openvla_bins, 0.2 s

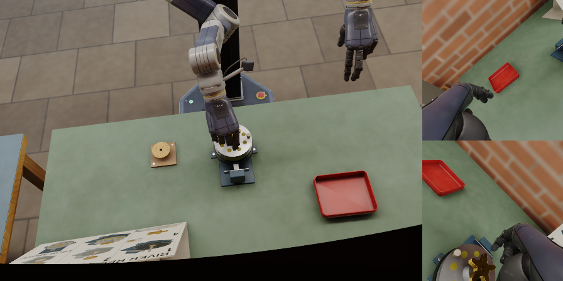R 53 -10 1035, 10 49 87, 30 82 -50, 36, tips 17 11 124, 15 81 125, 6 43 74, -10 40 66, -21 39 59. L 357 -215 987, 9 49 87, -4 -87 49, 96, tips 15 12 123, 24 -105 124, 6 -106 125, -10 -40 66, -21 -39 60. Base. Camera 1023, -9 -49 -87

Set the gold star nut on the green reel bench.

128 128 128 128 128 128 96 128 129 128 128 128 128 128 128 128 128 128 128 128 128 128 128 128 128 128 128 128 255 128 128 128 128 128 128 128 128 128 128 128 128 128 128 128 128 128 128
